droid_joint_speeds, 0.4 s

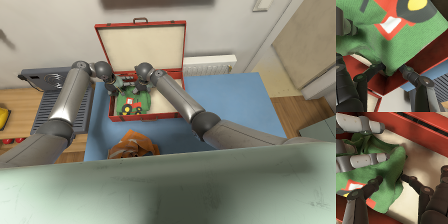R joints 32 -12 -29 54 -21 -69 114, 620 101 73, 24 19 -95, 48 -87 -5, 40, tips 0 -30 145, 23 102 129, 0 28 146, -23 102 129. L joints 33 18 -19 63 -68 -63 21, 627 231 72, 19 -3 -98, -52 84 -13, 28, tips 0 24 145, 23 -103 129, 0 -22 147, -23 -103 129. Torso joints 819. Base. Head -5 64. Camera 118 -3 804, 43 -4 -90, -8 -100 0

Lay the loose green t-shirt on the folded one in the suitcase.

[-0.05, 0.03, 0.01, 0.30, -0.06, -0.27, 0.01, 0.68, 0.000, 0.000, 0.000, 0.000, 0.000, 0.000, 0.000, 0.000, 0.000, 0.000, 0.000, 0.000, 0.01, 0.03, 0.09, 0.19, -0.35, -0.12, 0.31, 0.77, 0.000, 0.000, 0.000, 0.000, 0.000, 0.000, 0.000, 0.000, 0.000, 0.000, 0.000, 0.000, 0.002, 0.000, 0.000, 0.000, 0.00, 0.00]
